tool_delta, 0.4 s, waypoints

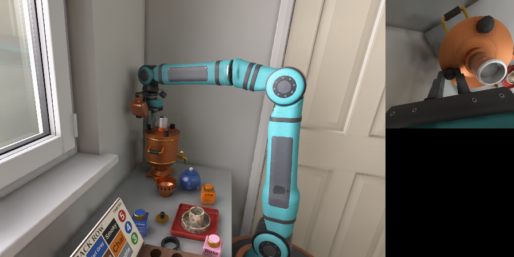R -175 316 1007, 0 100 0, 92 0 -40, 25. Camera 558, 2 30 95, 100 -8 0

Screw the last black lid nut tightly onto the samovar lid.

R500500502500500535515
